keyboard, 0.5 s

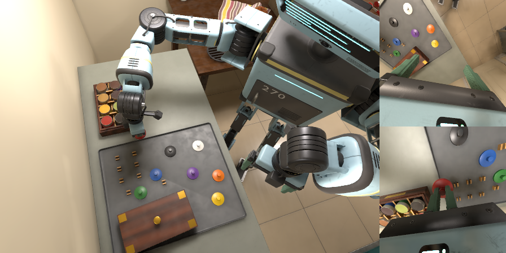R -140 825 386, 0 100 0, 28 0 -96, 14. L 251 590 152, -1 100 0, 86 1 -51, 110. Base. Camera 946, 7 89 45, 100 -8 0

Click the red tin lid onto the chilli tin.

R> a94 r12 w43 x14
